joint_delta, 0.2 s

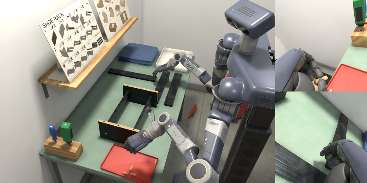R joints 71 23 -40 88 33 -73 -28, 467 -428 69, 0 0 -100, 100 -1 0, 80, tips 15 -1 124, 21 94 125, 4 95 125, -13 95 122, -28 96 107. L joints 77 67 -113 121 7 -80 112, 458 305 161, 34 -5 -94, -64 -74 -19, 0, tips 18 -36 106, 19 -54 108, 7 -44 66, -10 -42 59, -22 -40 54. Torso joints 640. Base. Camera 205 1004 1093, 23 -75 -62, -95 -30 0

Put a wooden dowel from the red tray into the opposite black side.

R500501500500500499501501t500500500m500499500r500500500l500500500 L403549582496580418437500t501497498i501503498m500500500r500500499l500500500 T499 B500500500
